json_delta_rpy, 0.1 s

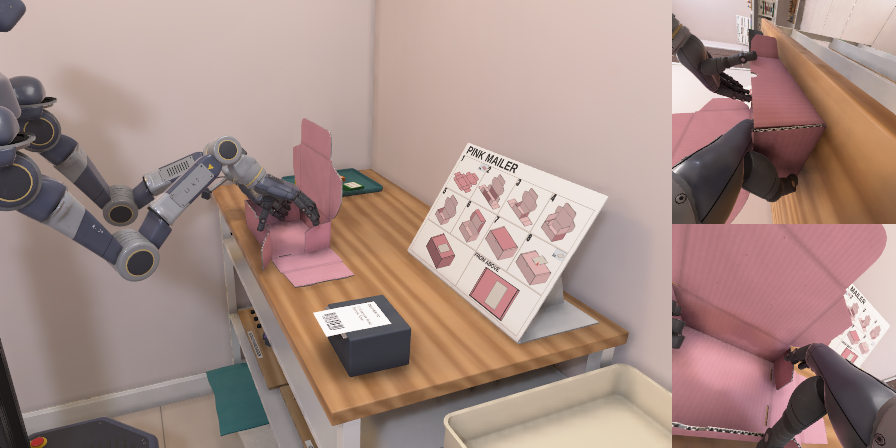R 630 -67 928, 13 -4 -99, 97 -21 14, 96, tips 15 -24 118, 21 106 124, 4 111 126, -12 107 122, -28 105 102. L 657 137 878, 70 1 -71, -7 100 -5, 32, tips 15 -24 124, 21 -71 126, 4 -70 125, -12 -70 122, -28 -73 110. Base. Camera 300 -1234 1419, 33 86 -38, 93 -36 0

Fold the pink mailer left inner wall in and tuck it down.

{"right": {"position": {"x": -0.2, "y": 0.4, "z": 0.1}}, "left": {"position": {"x": 0.2, "y": 0.5, "z": 0.3}, "rotation": {"roll": -0.1, "pitch": 0.4, "yaw": 0.3}, "grip": 0.27, "thumb": {"thumb_x": 1.0, "thumb_y": -14.2, "thumb_z": -3.0}, "index": {"index_x": 0.0, "index_y": 7.3, "index_z": -1.9}, "middle": {"middle_x": 0.0, "middle_y": 4.1, "middle_z": -1.0}}}
